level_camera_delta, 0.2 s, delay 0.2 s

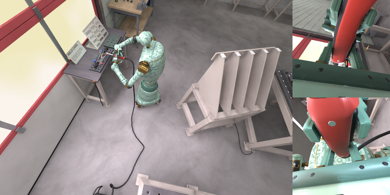R -228 1214 1271, 39 -1 -92, -12 99 -6, 34. L -302 1216 1296, 0 0 100, 0 100 0, 41. Base. Camera 1351, 7 87 48, 100 -8 0

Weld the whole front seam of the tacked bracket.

R502498505499500500466 L502500505500500500495 B500500500
